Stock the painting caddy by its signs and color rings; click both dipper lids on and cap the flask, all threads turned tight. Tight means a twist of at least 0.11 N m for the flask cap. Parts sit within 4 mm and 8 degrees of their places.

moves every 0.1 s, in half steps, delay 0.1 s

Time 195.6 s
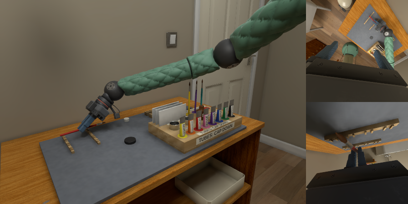C518 R422584435440564452563501422007e578512453 L423447384500600500545500589110e435408258

R585432520516468482500
R598436525520462480500e518436540
R604442527523460479500e520436537
R606448528524458481500e522442531
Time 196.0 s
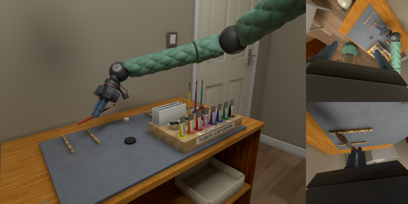C518 R442572440462578450580501440007e587498464 L423447384500600500545500589110e435409257

R607450529526458482500e524444528
R608450532528458486500
R607448534529458487500
R608448535529456487500
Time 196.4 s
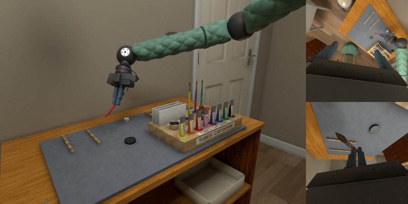C518 R463562447484590459594501466007e598485471 L423447384500600500545500589110e435409257

R607448534530456490500
R603448536530458493500
R604448537531458495500
R604446537531458498500e564450515
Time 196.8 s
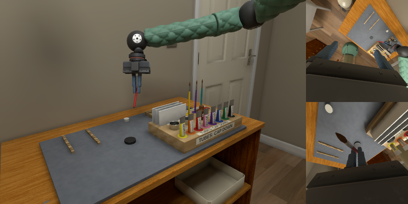C518 R485552455498597477600501495007e611475475 L423447384500600500545500589110e435409257

R603448536532458501500
R602446537532458501500
R600446536530458503500
R596446535530460507500
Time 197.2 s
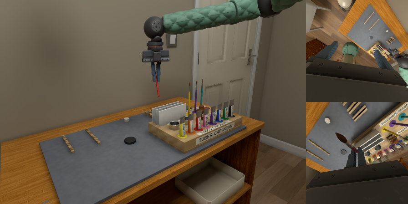C518 R506542463500600499597500525007e630464477 L423447384500600500545500589110e435409257

R596446535530458510500
R596446535529458511500
R594444534528460513500
R594444534525460516500
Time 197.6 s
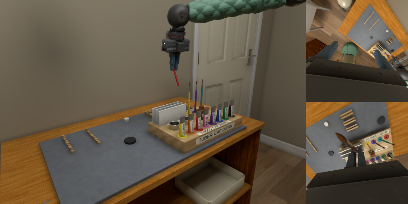C518 R526531471489598518585500552007e656453473 L423447384500600500545500589110e435409257

R592444533524458518500
R592446533523458519500
R592454530522458521500
R592482530519460524500e618442430
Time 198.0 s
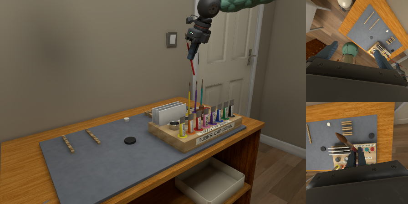C518 R545521478469591528566499575007e685439461 L423447384500600500545500589110e435409257

R589514528518460526500e600450432
R572554523513468522500e560468455
R553584516509476514500e518488486
R534602511507484510500e492514507
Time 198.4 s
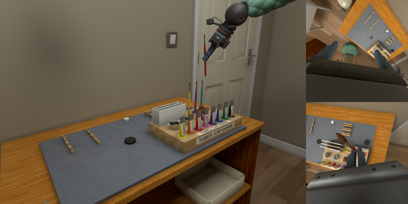C518 R560531483449582527546499589007e701431449 L423447383500600500545500589110e435409258

R521604505504490508500
R514604501501494506500
R510590500500496503500
R507578498
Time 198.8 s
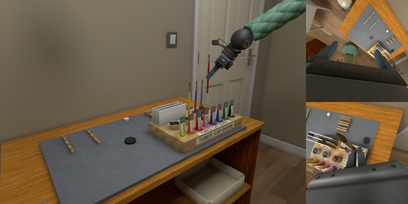C518 R563552485444579525541500591007e697436453 L422447384500600500545500589110e435409258

R504562495
R504546495
R502530497
R501514498
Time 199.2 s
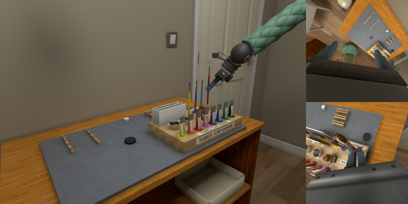C518 R564563485444579525541500591007e693440456 L423447384500600500545500589110e435409258

hold
hold
hold
R500504497
R498510499
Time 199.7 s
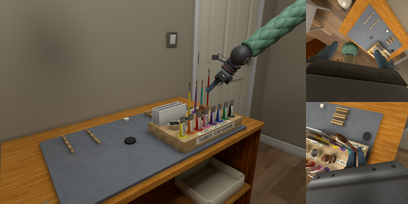C518 R564564485444579526541499591007e692440457 L423447384500600500545500589110e435409258

R498512499
R500512497
R502516497
R502520497
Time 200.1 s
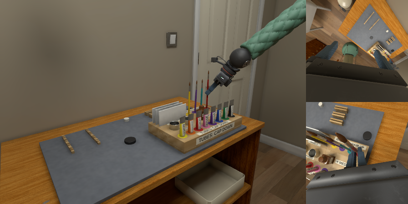C518 R563568485444579525541500591007e690442458 L423447384500600500545500589110e435409258

R501524498
R501526496
R501524496
R502522497
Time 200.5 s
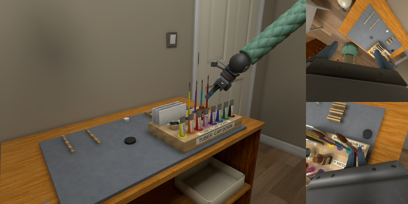C518 R563573485444579525541499591007e687444460 L423447384500600500545500589110e435409258

R501514498
hold
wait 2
R501496496500500500513
hold
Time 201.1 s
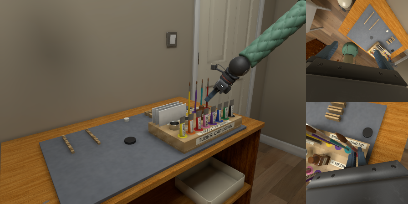C518 R563576485444579525541499591007e686445460 L423447384500600500545500589110e435409257

hold
hold
hold
hold
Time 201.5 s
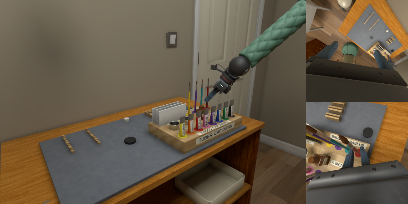C518 R563576485444579525541500591020e686445460 L423447384500600500545500589110e435409258

hold
R513482492500500500539
R525462486
R533442482
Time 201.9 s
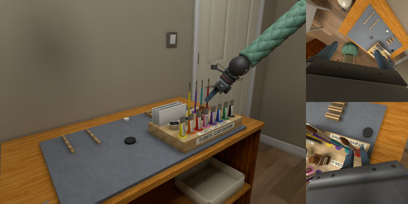C518 R565574484444579525541500591029e689443458 L423447384500600500545500589110e435409258

R530428480e540474472
R516410485500502500500
R499396487498504499500
R479398482498508496500
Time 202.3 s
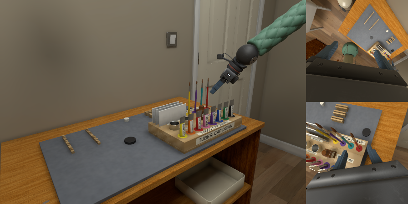C518 R569558481445579526542500591059e699434451 L423447383500600500545500589110e435409257

R457404474496512492500
R436422463494520488500
R423448453492524487500
R414472449492526487500
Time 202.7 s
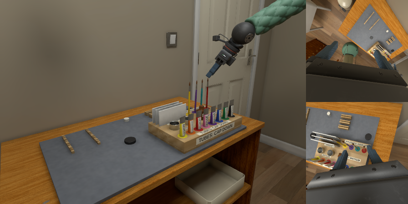C518 R559540476453583528551500586059e695435454 L422447383500600500545500589110e435409258

R407488444491528486500
R408504442488530486500
R407514441488530486500
R408520443488530486500
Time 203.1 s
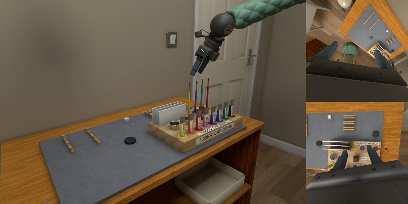C518 R540539465468590530568500573059e672447467 L423447384500600500545500589110e435409258

R407522441487528488500
R411522442485528489500e356556538
R409520441485528489500
R408518443484528491500
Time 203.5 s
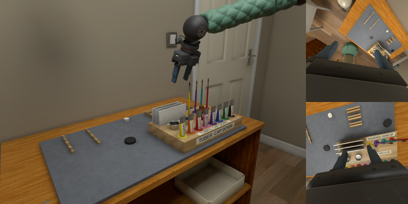C518 R521545453482595526582500558059e644459475 L423447384500600500545500589110e435409258

R409522441484528491500
R409522441485528494500
R411526442485528494500e369548496
R411532442485528494500e371546490
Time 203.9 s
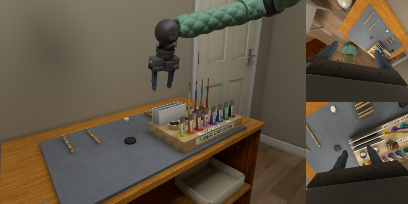C518 R501550442492598517592500540059e618469476 L423447384500600500545500589110e435409257

R414538444484528495500e379546483
R417550447485526497500
R424564452487522498500
R438574459488518499500
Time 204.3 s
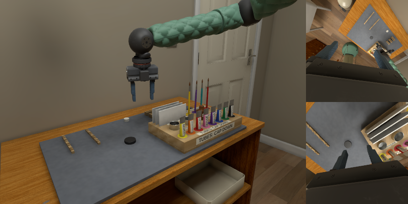C518 R483560431499600507598500521059e597479473 L423447384500600500545500589110e435409258

R451578469490514500500
R469576477494510501500e452546474
R485568487497506500500e465536480
R495554494e475530484
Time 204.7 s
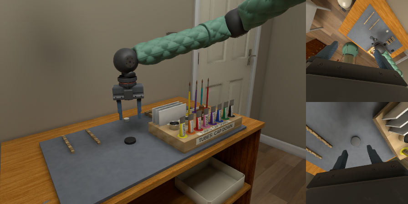C518 R474576425500600501599500512059e588487468 L423447384500600500545500589110e435408258

R498540496e481526486
R500522497
hold
hold
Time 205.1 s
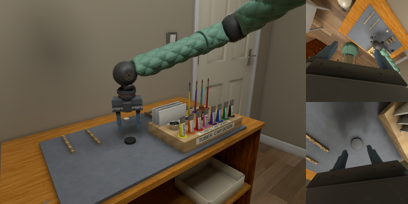C518 R473584425500600500599500511059e587490467 L423447384500600500545500589110e435408258

hold
R501518498499500502496
R500538500
R501548498
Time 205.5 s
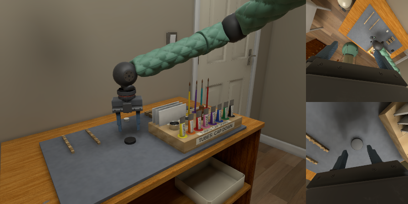C518 R473587425499600500599501511055e587492466 L423447384500600500545500589110e435408258

R500542500
R502536497
R501524498
hold
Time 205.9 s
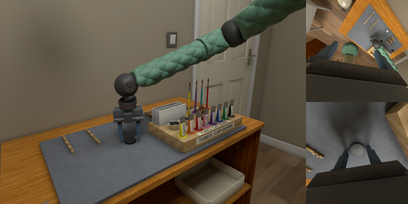C518 R473596425499600500599501511055e586496464 L423447384500600500545500589110e435408258

R501500498
Re481498496
hold
R500496497
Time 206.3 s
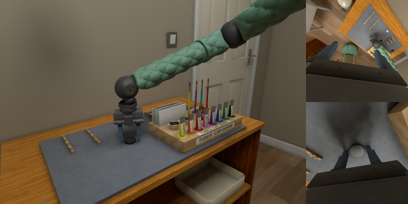C518 R473597425499600500599501511055e585495464 L423447384500600500545500589110e435408258

R501498496500502500460
R501496498500502500460
R501496498500500500460
R501496498500500500460
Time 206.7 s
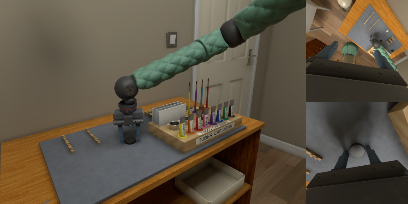C518 R473597425499600500599501510045e585495464 L423447384500600500545500589110e435408258

R501494496500500500490
R501478498500500500490
R504458498502500501490
R516442499
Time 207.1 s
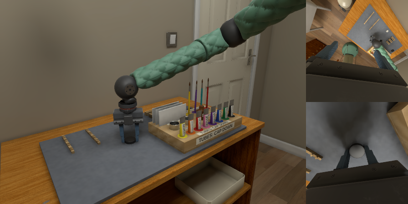C518 R473594425499600499599501510045e586494465 L423447384500600500545500589110e435408258

R533436499501500498500
R552432503
R566428504
R578426505e564460525
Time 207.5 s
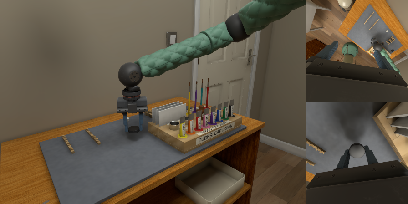C518 R481581426499600500599500510045e597487470 L423447384500600500545500589110e435408258

R582430503e563458522
R585432506e567456520
R590438506
R594452507
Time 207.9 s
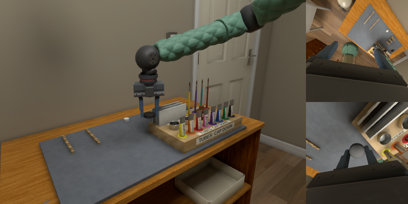C518 R498568428499600500599501510045e614477475 L423447384500600500545500589110e435409258

R594474507
R578512505
R553546502
R527560500
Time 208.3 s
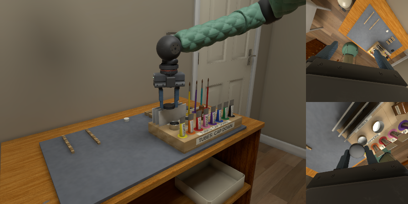C518 R515566429500600500599500510045e628474475 L423447383500600500545500589110e435409257

R510554500
R504542498
R502528497
R502512497
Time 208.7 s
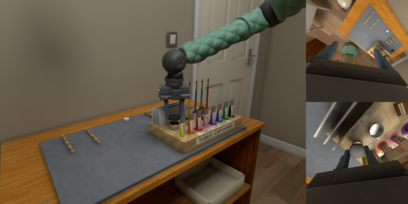C518 R517577430500600500599500510045e627477474 L422447384500600500545500589110e435409258

hold
hold
hold
R500500497498500499500
